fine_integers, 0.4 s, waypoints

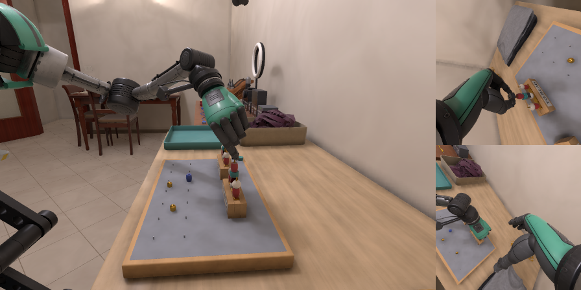R 552 4 426, 0 0 -100, 86 52 0, 96, tips 15 -12 123, 21 106 124, 4 106 125, -13 107 122, -28 104 102. L 606 85 154, 44 4 -90, -10 100 0, 4, tips 15 -32 124, 16 -58 125, 6 -45 63, -11 -43 56, -22 -42 51. Camera 576 -359 319, -1 95 -32, 100 1 1
55235,397,42594,-15439,-27327,42,9600,1493,-1204,12306,2112,10564,12424,395,10632,12533,-1255,10668,12163,-2815,10435,10223,60624,8499,15448,-1296,26770,300,396,1518,-3228,12434,1585,-5771,12519,647,-4477,6259,-1050,-4255,5580,-2179,-4151,5082

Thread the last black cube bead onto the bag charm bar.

55233,399,42593,-15439,-27328,43,9600,1492,-1200,12307,2113,10562,12425,393,10631,12533,-1256,10666,12164,-2816,10434,10224,60657,8559,14569,-1298,26764,309,0,1569,-3531,12384,1635,-5523,12470,640,-4422,6276,-1023,-4249,5584,-2133,-4148,5082
